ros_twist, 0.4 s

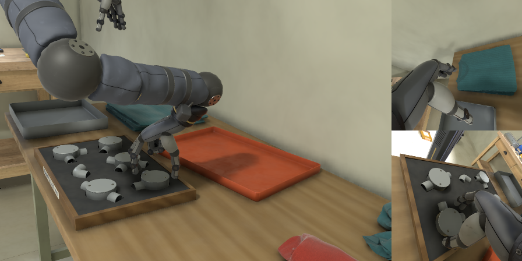R 204 -481 58, 0 0 -100, -23 97 0, 76, tips 16 1 124, 24 92 125, 6 92 125, -10 42 59, -22 40 54. L 541 -96 337, 0 0 -100, -100 0 0, 96, tips 15 12 123, 21 -106 124, 4 -106 125, -13 -107 122, -28 -104 102. Base. Camera -498 -926 433, 85 42 -32, 45 -89 4

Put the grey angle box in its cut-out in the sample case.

right_twist: {linear: {x: 0.050, y: 0.050, z: 0.194}, angular: {x: 0.00, y: 0.00, z: 0.00}}
right_gripper: {position: 0.077}
right_thumb: {thumb_x: 0.000, thumb_y: 0.000, thumb_z: 0.000}
right_index: {index_x: 0.000, index_y: 0.000, index_z: 0.000}
right_middle: {middle_x: 0.000, middle_y: 0.000, middle_z: 0.000}
right_ring: {ring_x: 0.000, ring_y: 0.000, ring_z: 0.007}
right_little: {little_x: 0.000, little_y: -0.002, little_z: 0.008}
left_twist: {linear: {x: 0.000, y: 0.000, z: 0.000}, angular: {x: 0.00, y: 0.00, z: 0.00}}
left_gripper: {position: 0.096}
left_thumb: {thumb_x: 0.000, thumb_y: 0.000, thumb_z: 0.000}
left_index: {index_x: 0.000, index_y: 0.000, index_z: 0.000}
left_middle: {middle_x: 0.000, middle_y: 0.000, middle_z: 0.000}
left_ring: {ring_x: 0.000, ring_y: 0.000, ring_z: 0.000}
left_little: {little_x: 0.000, little_y: 0.000, little_z: 0.000}
cmd_vel: {linear: {x: 0.000, y: 0.000}, angular: {z: 0.000}}
